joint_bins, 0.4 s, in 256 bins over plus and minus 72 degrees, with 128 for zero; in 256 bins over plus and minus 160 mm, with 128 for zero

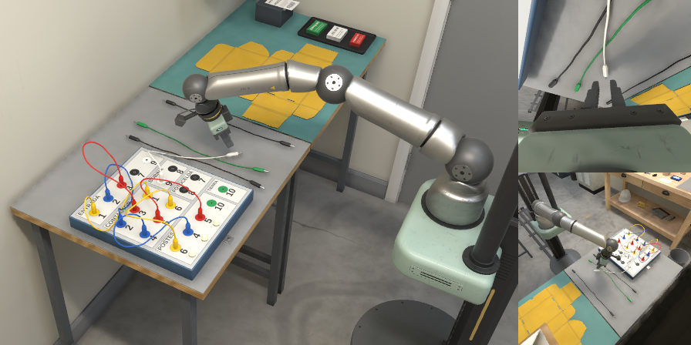R joints 4 72 42 43 128 -97 -21, 689 43 71, -26 -33 -91, 72 -70 5, 20. Torso joints 492. Camera 0 1363 1284, 30 -68 -67, -89 -45 6

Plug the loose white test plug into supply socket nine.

128 137 126 122 127 127 126 47 128
